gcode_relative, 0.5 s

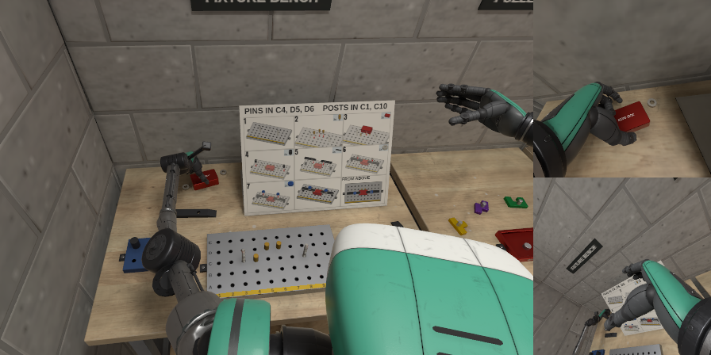R 522 -196 506, 12 98 -17, 99 -12 4, 96, tips 15 -12 123, 21 106 124, 4 106 125, -13 107 122, -28 104 102. L 714 416 52, 18 -37 -91, -90 -44 0, 46, tips 15 -5 125, 15 -88 125, 6 -43 74, -10 -41 66, -22 -39 60. Base. Camera -111 177 888, 70 1 -71, 5 -100 4

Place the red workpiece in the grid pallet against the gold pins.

T2 G91 G1 X2.3 Y0.9 Z-21.2 A0.0 B0.0 C0.0 S45.5
